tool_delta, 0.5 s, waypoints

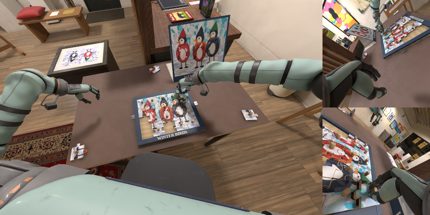R 97 480 374, -4 100 3, -90 -5 44, 4, tips 13 29 104, 20 44 105, 6 47 105. L -346 417 291, 0 100 0, -77 0 -64, 27, tips 13 -20 104, 20 -59 105, 5 -59 106. Camera 529, -4 87 50, 100 4 0

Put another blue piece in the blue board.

R501499509495498501496t502509498i498496498m499494497 L500500500500500500501t500500500i500500500m500500500
